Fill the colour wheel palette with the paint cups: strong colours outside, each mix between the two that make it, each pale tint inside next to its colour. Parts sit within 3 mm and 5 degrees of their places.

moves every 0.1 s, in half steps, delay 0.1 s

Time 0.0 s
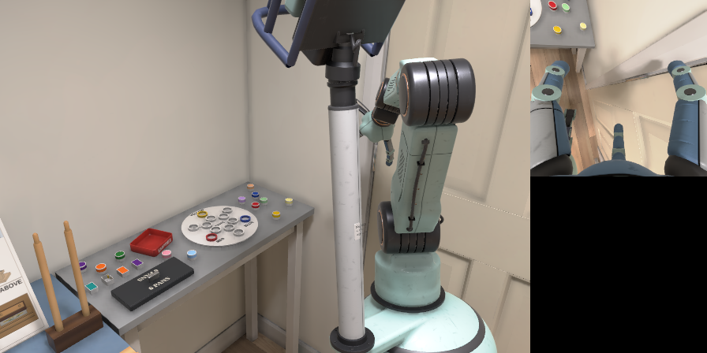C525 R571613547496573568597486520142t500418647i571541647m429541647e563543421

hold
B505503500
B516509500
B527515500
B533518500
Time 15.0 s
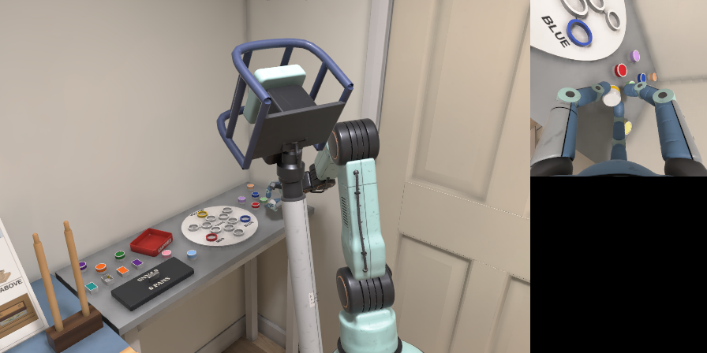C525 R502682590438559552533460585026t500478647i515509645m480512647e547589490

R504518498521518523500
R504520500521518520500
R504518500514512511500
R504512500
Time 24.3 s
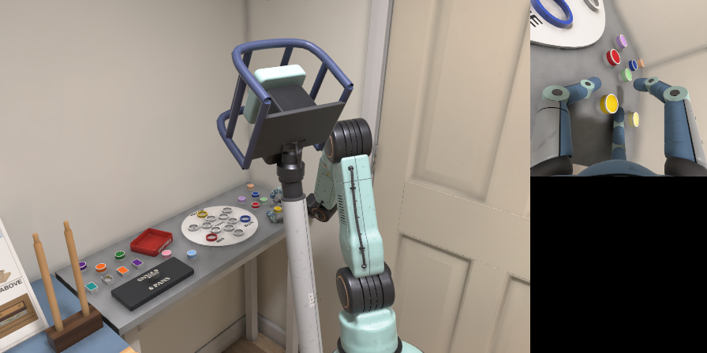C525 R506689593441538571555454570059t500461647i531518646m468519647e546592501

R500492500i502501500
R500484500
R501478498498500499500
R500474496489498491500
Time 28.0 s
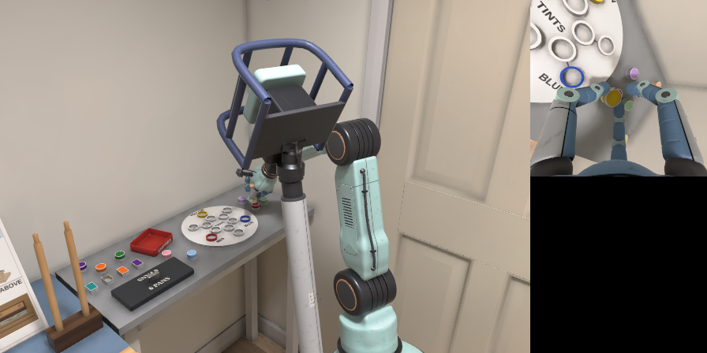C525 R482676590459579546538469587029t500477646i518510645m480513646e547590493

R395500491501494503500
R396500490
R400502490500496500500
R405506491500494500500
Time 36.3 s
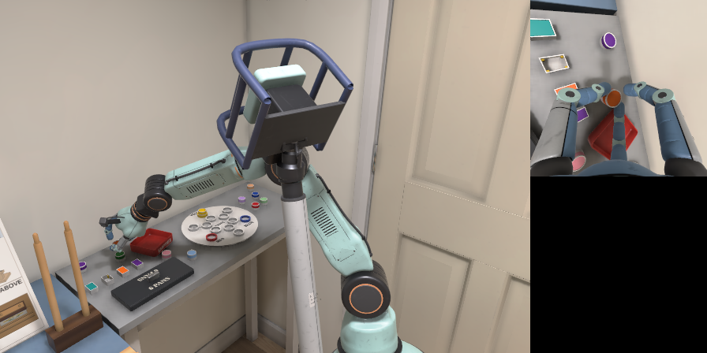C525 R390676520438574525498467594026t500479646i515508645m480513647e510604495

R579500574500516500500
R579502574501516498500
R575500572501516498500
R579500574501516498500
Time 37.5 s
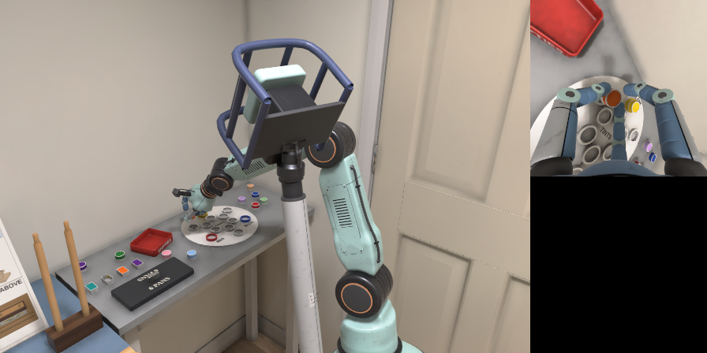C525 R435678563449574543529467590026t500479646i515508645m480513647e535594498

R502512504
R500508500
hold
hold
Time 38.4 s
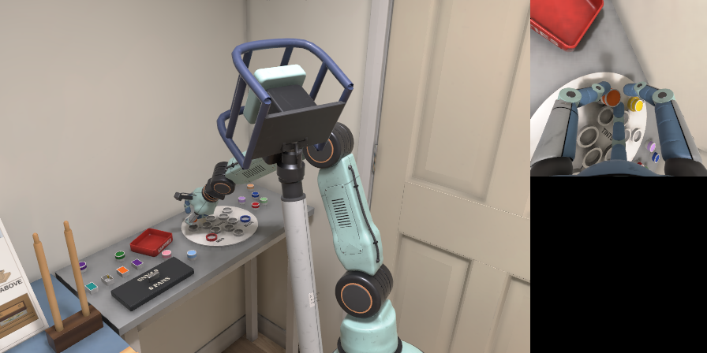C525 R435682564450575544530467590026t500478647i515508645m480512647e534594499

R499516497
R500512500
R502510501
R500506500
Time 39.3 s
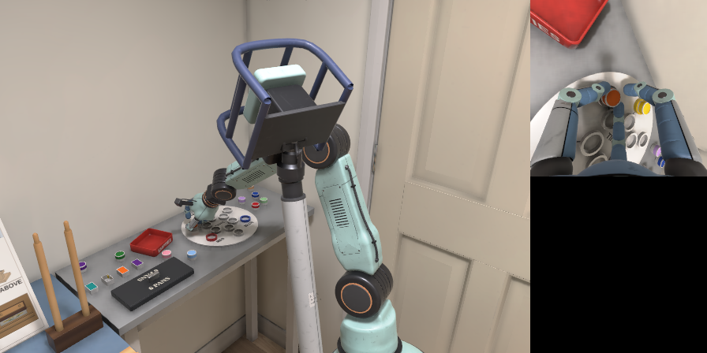C525 R435687564450575544530467590026t500478647i515508645m480512647e532595500

Rt500498500i502501500m498501500
R500498500t500496500i504502500m496502500
R500496500t500489500i511506501m490505500
R500490500t500482500i518511502m485508500
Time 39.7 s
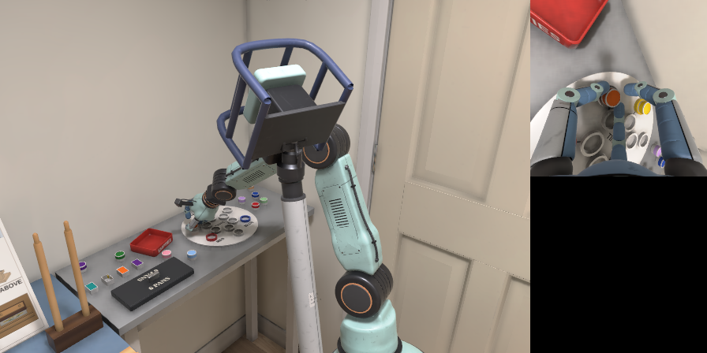C525 R436687564450575544530467590030t500476647i516509645m478514647e532595500

R495478497t500486500m489506500
R487466490i511506501
R465464473500496500500t500498499i505503500
R440470456500492500500t500500499
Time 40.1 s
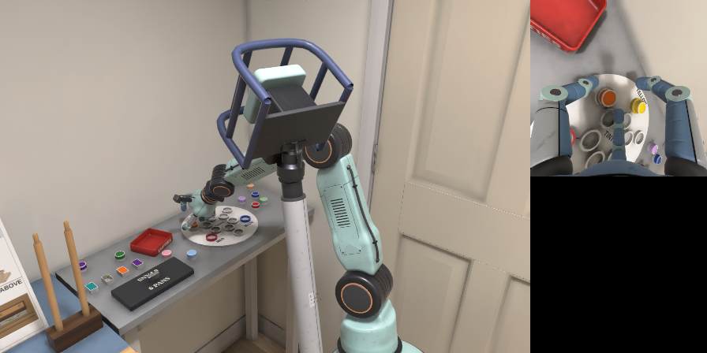C525 R434682563450575544530467589064t500459647i533519647m465521647e534595499

R421482442498488499500
R414492438498486499500
R412498436500484500500
R409500434500484500500
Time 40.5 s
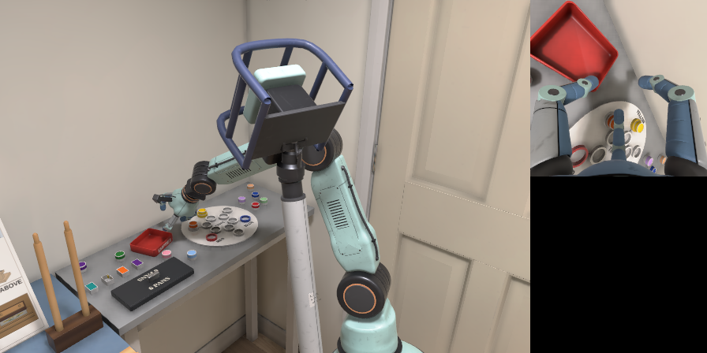C525 R419678551448575540522467592066t500459646i535520647m465521647e527597499

R410500433500484500500
R412500434499482502500
R411498435499482502500
R411500435500484500500
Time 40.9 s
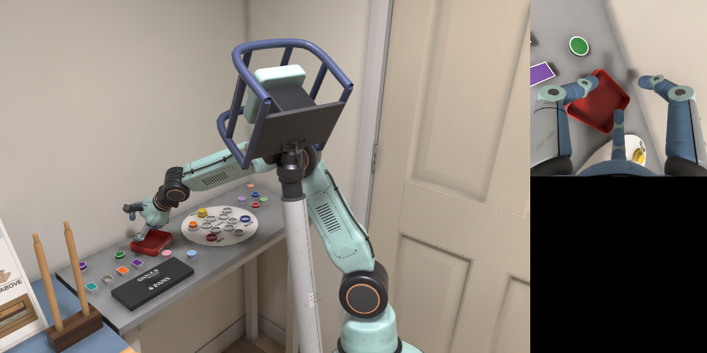C525 R399677536443575533511467594066t500459646i535520647m465521647e515602498

R412500434500484500500
R412500434498484499500
R412502436497482501500
R419508441499484502500
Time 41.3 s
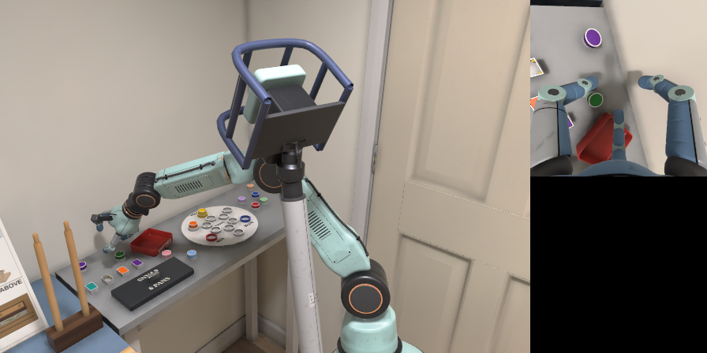C525 R380677522441576526499467595066t500459646i535520647m465521647e501611495

R435514453500486500500
R453520466500488500500
R474520481499492502500
R488516493501496503500
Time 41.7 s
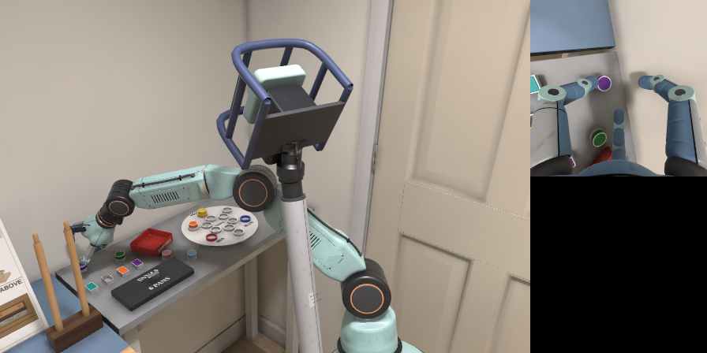C525 R365680511439577519489468594066t500459646i535520647m465521647e489621492

R497512498
R500510500
hold
hold
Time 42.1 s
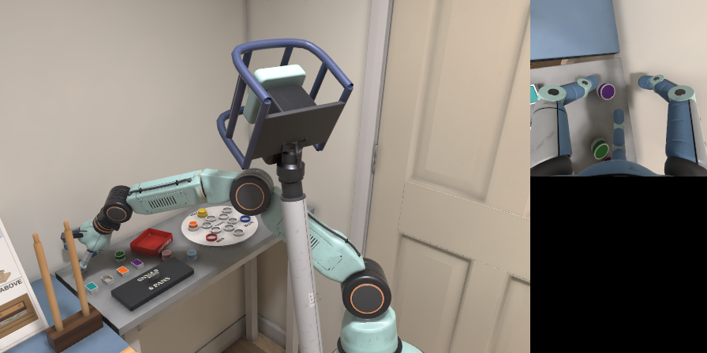C525 R363683510438576518488468594066t500459646i535520647m465521647e488622492

hold
R494512499t500511500i490494500m510494500
R488526500t500512500
R490528501t500512500i490494500m511493500
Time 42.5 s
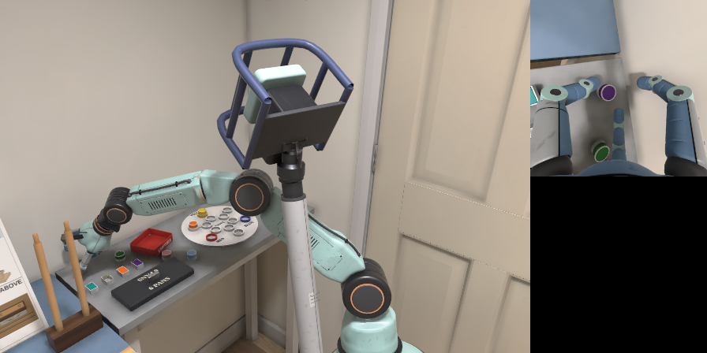C525 R363685510438576518488468594055t500465647i531518647m469518647e488623492

R496520500t500512500i490494500m511493500
Rt500503499i496498498m504497498
R500504500t500503500i496498500m504498500
Rt500502499i498499499m503498498
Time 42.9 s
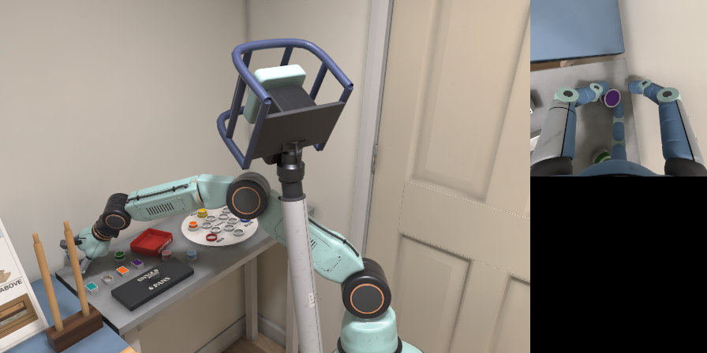C525 R362689510438576518488468594033t500475646i521512646m479512646e486625492

Rt500504499i496498499m505497498
Ri497498499m504497498
R500496500
R500486500
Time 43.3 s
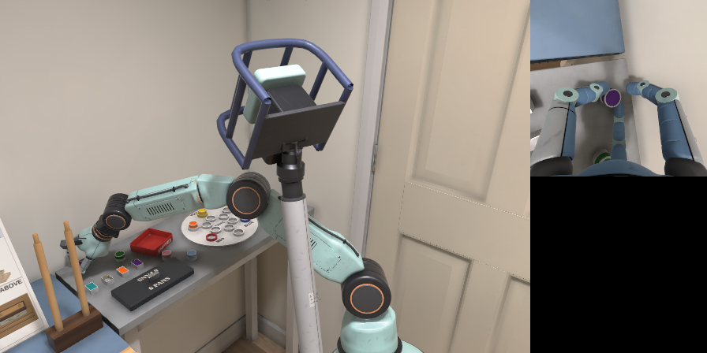C525 R362689510438576518488468594029t500476646i518510645m481512646e486625492

R504470500
R521452508500502500500
R543442517500504500500
R569454529498506499500
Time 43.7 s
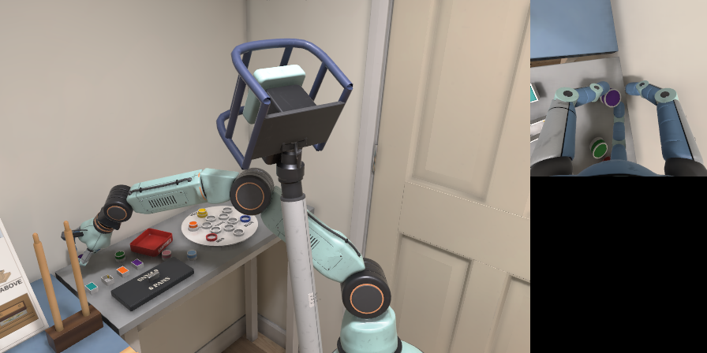C525 R365681511438576519489468594028t500476646i517510645m481512646e488622492

R588472536498508499500
R600486540500508500500
R604494541501508498500
R604500541499508497500m502497499
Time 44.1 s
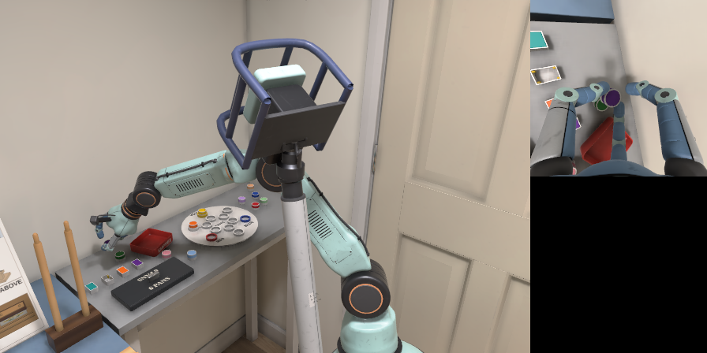C525 R384675519439576522494468594028t500476646i517510645m481512646e504608495

R603502542499508497500
R601500541501508498500
R600500540501508498500
R601500541498508499500
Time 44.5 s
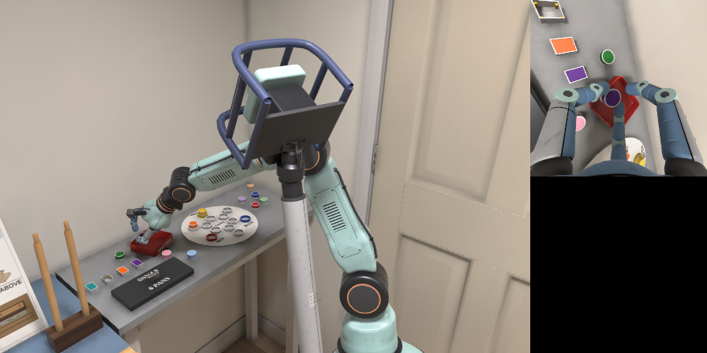C525 R407676528440576525499468595028t500476646i517510645m481512646e522598497

R601500541498510499500
R601500541501510498500
R604500541501508498500m501496500
R600500540499508497500
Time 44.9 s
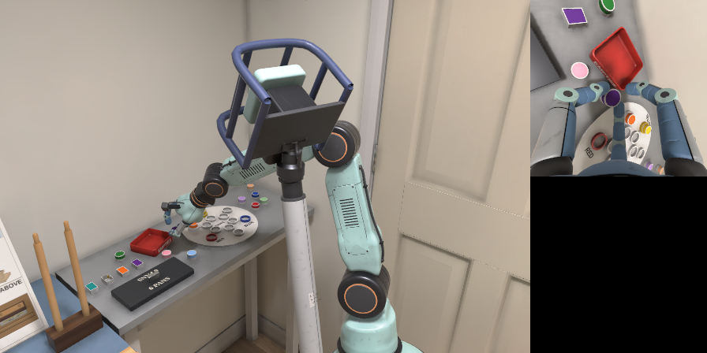C525 R427676537442576529505468595028t500476646i517510645m481512646e539592495

R601500541499508497500
R601500541501508498500
R603500542501508498500m504497498
R599502542498510499500
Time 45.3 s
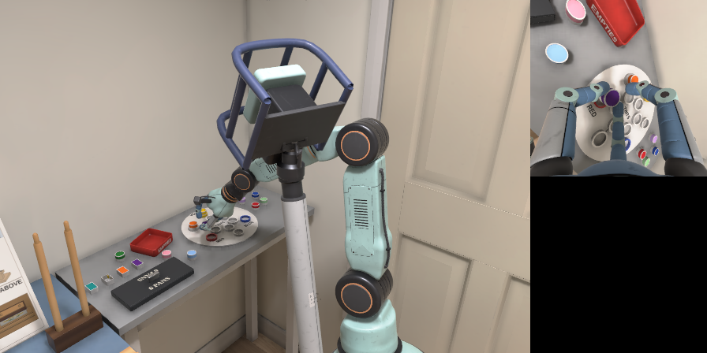C525 R451676546444576532510468594029t500476646i517510645m479511647e553589488

R595506540498510499500
R579510532501508498500
R558514524501506498500
R534518517
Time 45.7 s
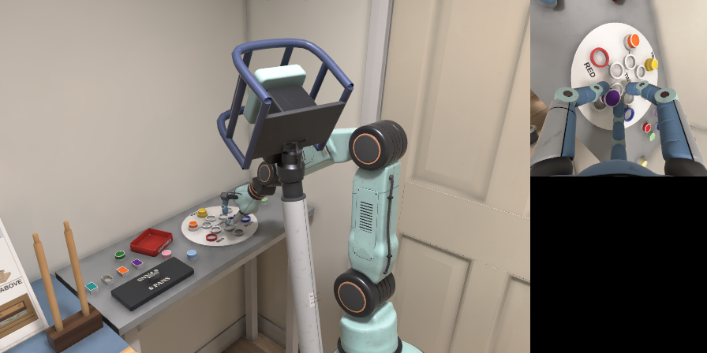C525 R470677554446576536516468593028t500476646i517510645m480511646e559587480

R516518508
R507514504501502498500
R502508501
R500504500
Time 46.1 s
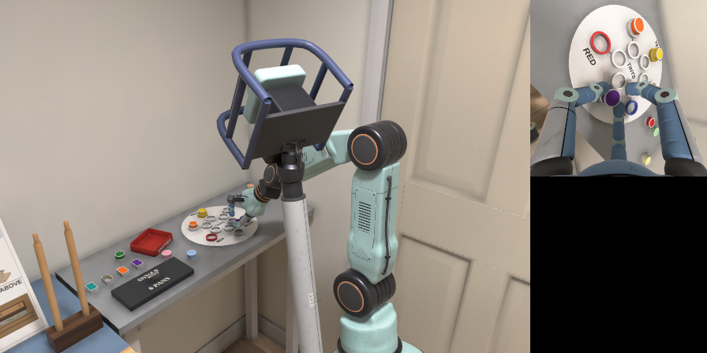C525 R473680556447576537518468593028t500476646i517510645m480512646e559587479

hold
hold
R499508502
R499516502
R499520502
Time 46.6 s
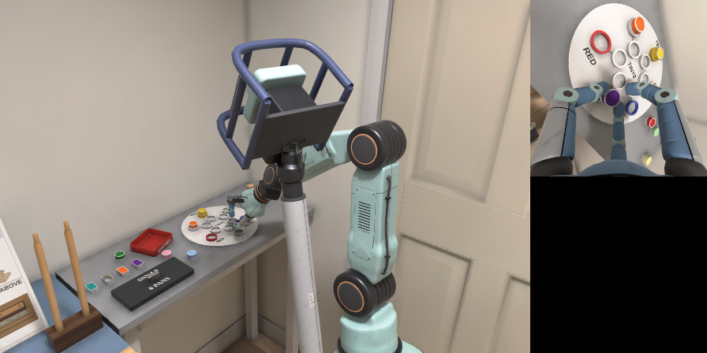C525 R473681556447576537518468593028t500476646i517510645m480512646e558587480

R499518502
R500516500
R500512500
R500508500
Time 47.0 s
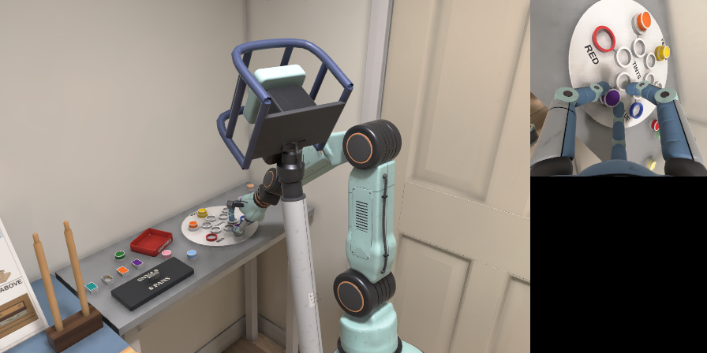C525 R473685556447577537518468593028t500476646i517510645m480512646e556587482

R500506500
R500504500
hold
Rt500503499m502496499
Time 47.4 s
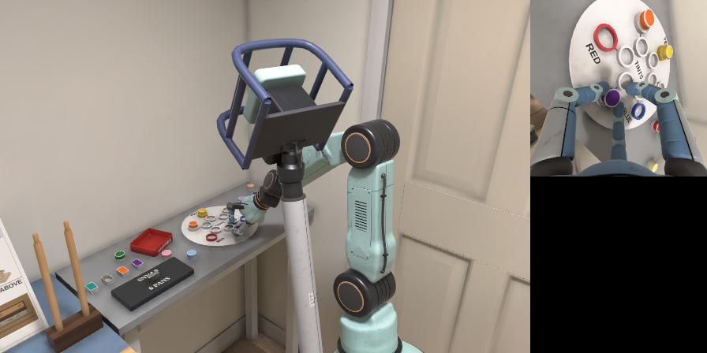C525 R473687556447576537518468593028t500476646i517510645m480511646e556588482

hold
Rm501497499
R500502500t500501500m501499500
Rt500499500i501501500m500501500
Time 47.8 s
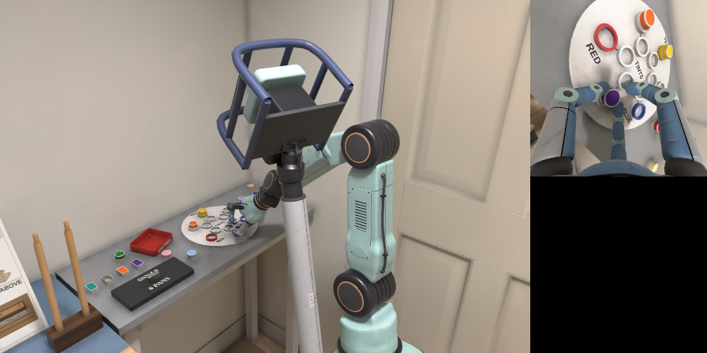C525 R473687556447576537518468593028t500476646i517510645m480511646e556588482

Rt500496500i503502500m498502500
R500498500t500494500i505503500m495502500
R500496500t500483500i516509501m485508500
R500492500t500486500
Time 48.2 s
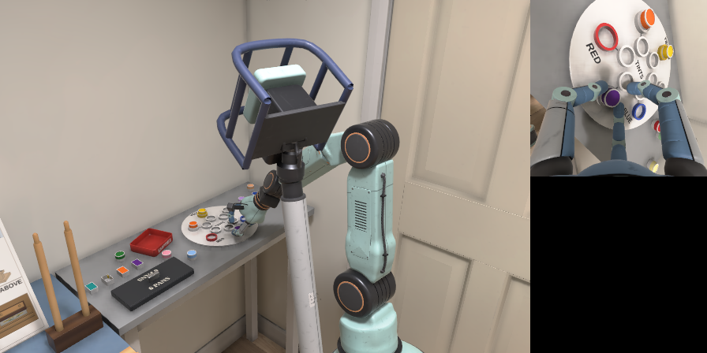C525 R473687556447577537518468593033t500474646i519511645m479513646e556588483

R502480504t500491500i511507501
R506466509i506503501
R524464526500506500500
R543468548500514500500
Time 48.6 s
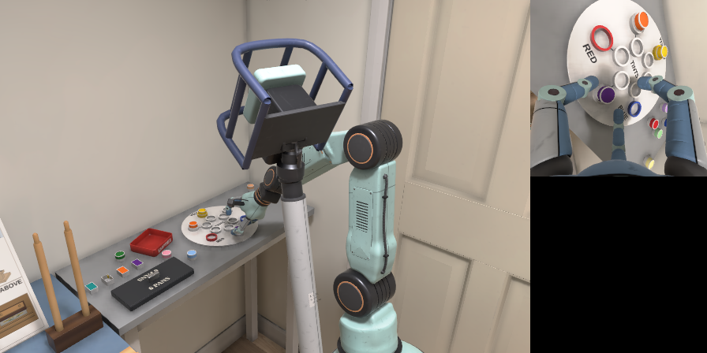C525 R474682557447577537518468593064t500459646i534520646m465520647e557587480

R556480565500522500500
R563490574500526500500
R566498576500528500500
R569500578500528500500
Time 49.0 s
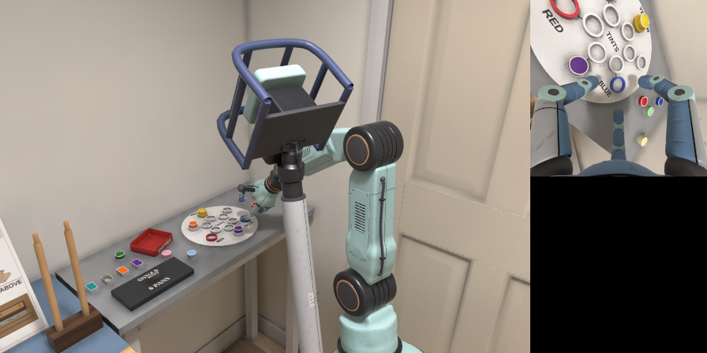C525 R483678568451576542529468590066t500459646i535520647m464520647e556587478

R568500580501528498500
R568502580501530498500
R568502580501530498500
R566504576501528498500
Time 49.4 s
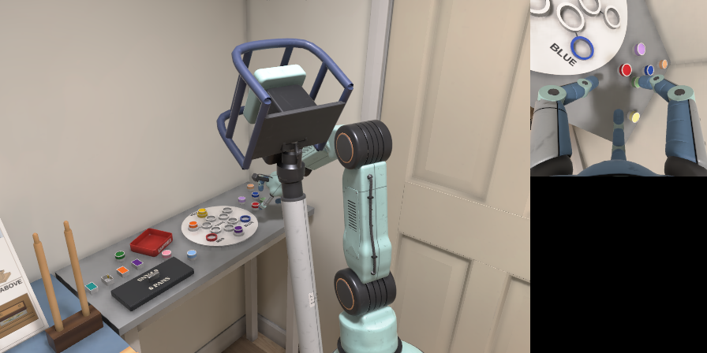C525 R500677587463577552549469581066t500459646i535520647m464521647e551588483

R565508573501530498500
R558512566500528500500
R544516551502526501500
R529520532503520499500
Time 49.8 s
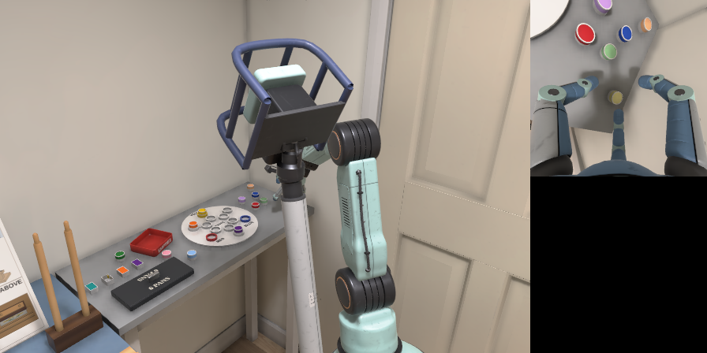C525 R514679603474577558565469570066t500459646i535520647m464521647e547590492

R516518517501514498500
R507516507
R502512501
R500508500500502500500
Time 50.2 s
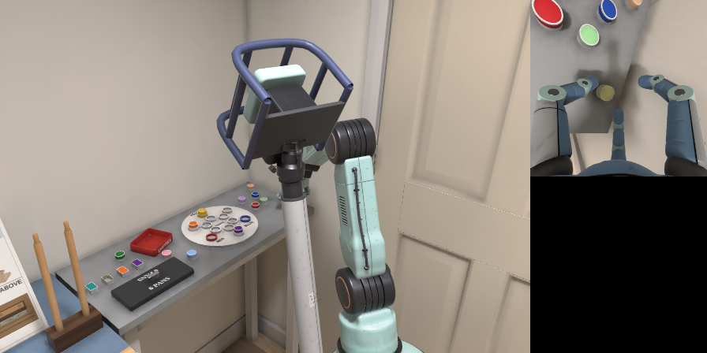C525 R518683608481577561572468562066t500459646i535520647m464521647e546591496

hold
R500502500
hold
hold
hold
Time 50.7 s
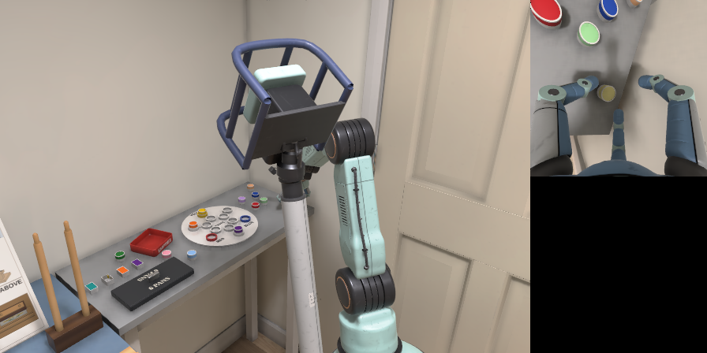C525 R518684608481577561572468562066t500459646i535520647m464521647e546591496

R498514503t500511500i489494500m510494500
R499524506
R499524506t500512500i489494499m510494500
R498518503t500512500i490494499m511494500
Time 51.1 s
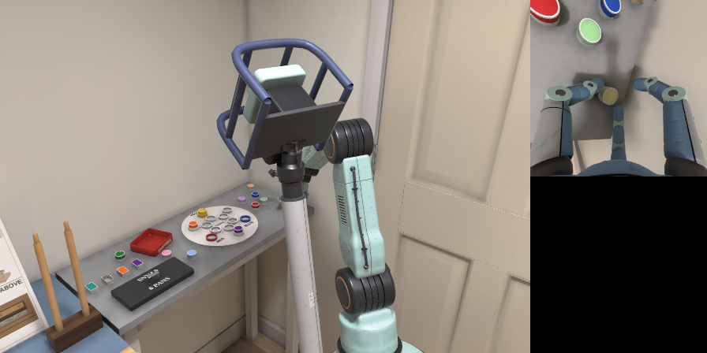C525 R518687609482577561572468562047t500469646i527515647m472516647e546592498

R499510502t500504500i495497500m504498500
Rt500505500i496498500m505497500
Rt500501499i498499499m503498499
Rt500504499i497498498m505497498
